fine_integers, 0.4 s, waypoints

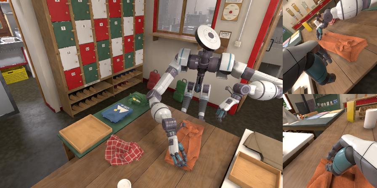R 962 20 34, 9 67 -73, 99 -13 0, 14, tips 21 41 153, 30 75 155, 6 76 153. L 548 211 147, -1 0 -100, -84 54 1, 40, tips 22 -28 153, 29 -88 155, 6 -88 155. Base. Camera 1667 4 902, -80 -32 -51, -38 92 2
96222,2020,3429,-19172,-16802,-7571,1421,2144,4112,15277,2978,7506,15514,551,7641,15345,54804,21081,14702,15087,-27498,-50,4000,2156,-2752,15317,2945,-8813,15451,588,-8772,15472,0,0,0

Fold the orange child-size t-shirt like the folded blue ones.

96107,862,3416,-19164,-16793,-7568,3414,2149,2995,15301,2979,8482,15504,548,8505,15465,54808,21090,14699,15088,-27498,-51,3985,2151,-2742,15314,2948,-8835,15453,585,-8828,15481,-8,-5,1
